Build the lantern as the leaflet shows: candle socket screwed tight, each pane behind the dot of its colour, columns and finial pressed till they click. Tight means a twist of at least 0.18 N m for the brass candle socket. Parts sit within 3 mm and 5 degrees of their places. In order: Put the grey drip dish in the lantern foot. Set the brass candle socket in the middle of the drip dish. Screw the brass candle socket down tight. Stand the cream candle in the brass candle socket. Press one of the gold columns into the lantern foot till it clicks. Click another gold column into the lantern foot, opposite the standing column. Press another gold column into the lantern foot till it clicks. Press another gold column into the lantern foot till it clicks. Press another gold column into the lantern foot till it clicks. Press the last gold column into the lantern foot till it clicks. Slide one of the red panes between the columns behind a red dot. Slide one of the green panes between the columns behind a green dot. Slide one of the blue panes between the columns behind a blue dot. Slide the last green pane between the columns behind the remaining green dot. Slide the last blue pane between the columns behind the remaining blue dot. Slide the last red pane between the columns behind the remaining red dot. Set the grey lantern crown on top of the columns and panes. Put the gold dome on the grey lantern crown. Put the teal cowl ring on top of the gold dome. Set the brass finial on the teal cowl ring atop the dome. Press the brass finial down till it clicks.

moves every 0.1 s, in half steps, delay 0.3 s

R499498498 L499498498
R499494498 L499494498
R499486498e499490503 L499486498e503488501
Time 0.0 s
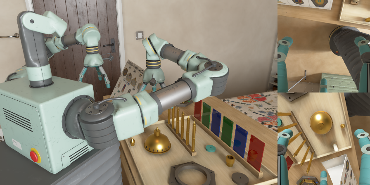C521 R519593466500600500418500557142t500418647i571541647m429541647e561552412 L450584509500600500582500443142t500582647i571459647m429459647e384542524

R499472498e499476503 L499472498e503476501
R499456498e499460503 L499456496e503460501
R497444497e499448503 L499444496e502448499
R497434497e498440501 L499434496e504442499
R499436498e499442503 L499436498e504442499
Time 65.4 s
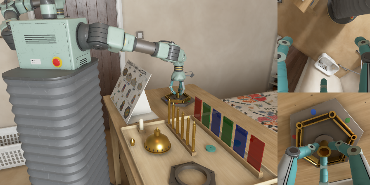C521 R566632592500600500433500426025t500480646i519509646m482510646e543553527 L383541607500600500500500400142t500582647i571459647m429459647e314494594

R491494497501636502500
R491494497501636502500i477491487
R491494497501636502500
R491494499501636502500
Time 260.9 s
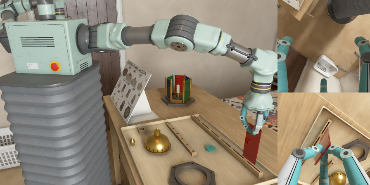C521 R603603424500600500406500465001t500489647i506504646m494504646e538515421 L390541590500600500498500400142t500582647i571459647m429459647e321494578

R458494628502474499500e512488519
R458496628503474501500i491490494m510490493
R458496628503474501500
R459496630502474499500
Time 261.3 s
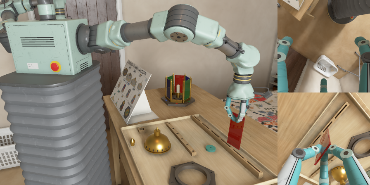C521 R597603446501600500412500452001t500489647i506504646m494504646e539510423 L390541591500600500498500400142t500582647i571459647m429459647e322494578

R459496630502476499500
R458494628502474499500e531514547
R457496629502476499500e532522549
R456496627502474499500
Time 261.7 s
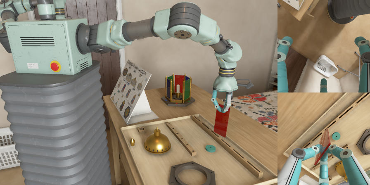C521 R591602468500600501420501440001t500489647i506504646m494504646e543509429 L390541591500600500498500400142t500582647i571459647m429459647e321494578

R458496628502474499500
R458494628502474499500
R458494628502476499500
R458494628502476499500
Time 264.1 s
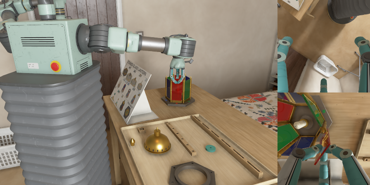C521 R560605569501600505477505403001t500489647i506504646m494504646e555541496 L390541590500600500498500400142t500582647i571459647m429459647e321494578

R505500522501502497500
R503498522501502497500
R502498518
R502502512
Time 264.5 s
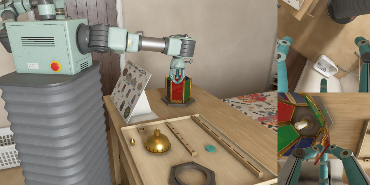C521 R561606571501600505477505403001t500489647i506503646m494503646e554542498 L390541591500600500498500400142t500582647i571459647m429459647e321494578

R500502506
hold
hold
hold
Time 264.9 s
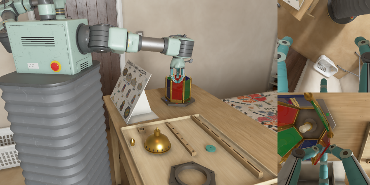C521 R561606574502600505476506403001t500489647i506503646m494503646e554542500 L390541591500600500498500400142t500582647i571459647m429459647e321494578

R497498499
R497502497i494490494m507491494
R499506496
R499510496t500512494i487493492m513493492
R499512498
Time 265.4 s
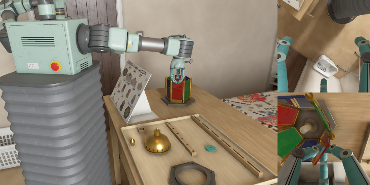C521 R562607574502600505476506403001t500489647i506503646m494503646e554543501 L390541591500600500498500400142t500582647i571459647m429459647e321494578

R497514499
R496514499
R496510499
R497506499
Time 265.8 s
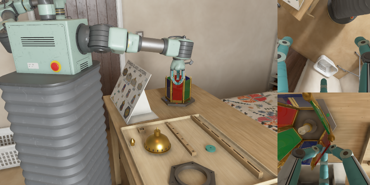C521 R562609574502600505476506403001t500489647i506504646m494504646e553543501 L390541591500600500498500400142t500582647i571459647m429459647e321494578

hold
hold
R497498497
Rt500509496i491494494m509494494
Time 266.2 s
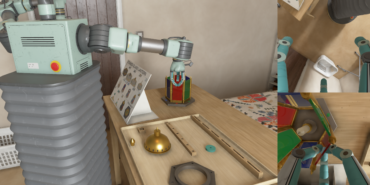C521 R562611574502600505476506403001t500489647i506504646m494504646e553545501 L390541591500600500498500400142t500582647i571459647m429459647e321494578

Rt500503499i497498498m503498498
Rt500499500i501500500m499500500
Rt500498500i502501500m498501500
Rt500497500i503501500m497501500
R497496499
Ri502501500m498501500
Rt500500499i502501500m498501500
Ri502501500m498501500
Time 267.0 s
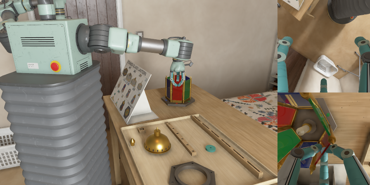C521 R562611574502600505476506403006t500486647i508506646m492505646e553545501 L390541591500600500498500400142t500582647i571459647m429459647e321494578

Rm498501500
Rt500497500i505502500m495503500
Rt500493500i507504500m493504500
Rt500494500
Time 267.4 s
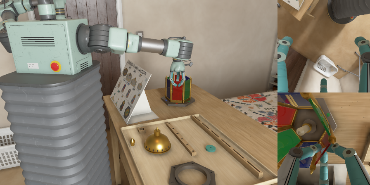C521 R562611574502600505476506403011t500485646i511507646m489507646e553545501 L390541591500600500498500400142t500582647i571459647m429459647e321494578

hold
hold
hold
hold
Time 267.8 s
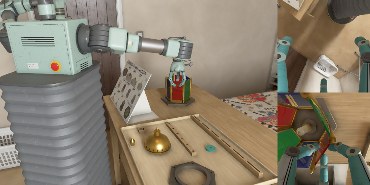C521 R562611574502600505476506403026t500479646i518510646m482511646e553545501 L390541591500600500498500400142t500582647i571459647m429459647e321494578

R497484499
R497472499
R497456499
R499450496
R501442491
R505440484
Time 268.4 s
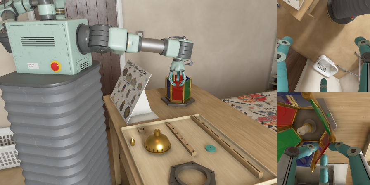C521 R562609574502600505476506403026t500479646i518511646m482511646e553543501 L390541591500600500498500400142t500582647i571459647m429459647e321494578

R518452463
R531470440498498501500t500495500i505502500m495502500
R544492421t500487500i512507500m488506500
R548508414t500480500i518510500m482510500
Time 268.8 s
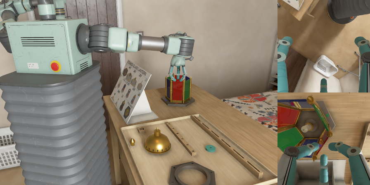C521 R562601573502600506476506403026t500479646i518511646m482511646e554540499 L390541591500600500498500400142t500582647i571459647m429459647e321494578

R550516413t500476500i522513500m478513500
R550520413t500474500i524514500m476514500
R548520414498500501500t500474500i524514500m476514500
R548520414t500474500i524514500m476514500
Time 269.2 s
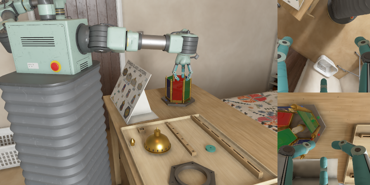C521 R570599561502600505477505403057t500462647i531518646m469518646e557537486 L390541590500600500498500400142t500582647i571459647m429459647e321494578

R548518414t500483500
R548518412
R547520410t500497500
R545520410498500501500
